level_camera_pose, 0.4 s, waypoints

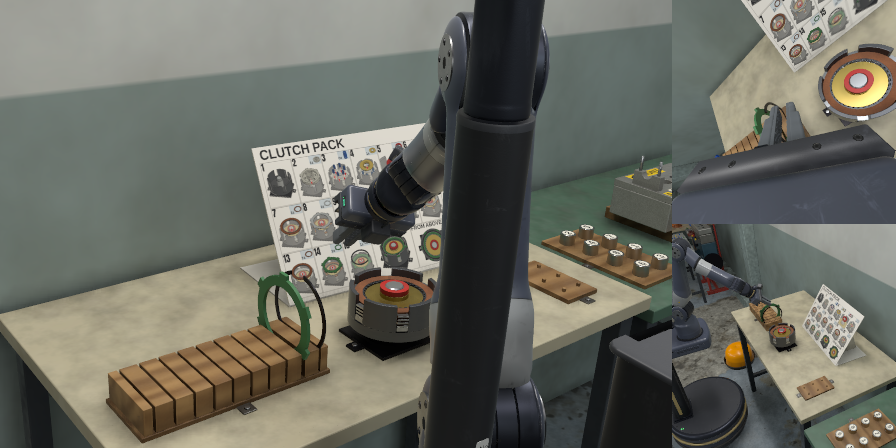R 38 527 1243, -42 69 59, 90 28 32, 10. Base. Camera 749, 2 38 93, 100 -5 0
R509632561458569559590528532010 B500500500

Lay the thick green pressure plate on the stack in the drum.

R488635554461577550583506556010
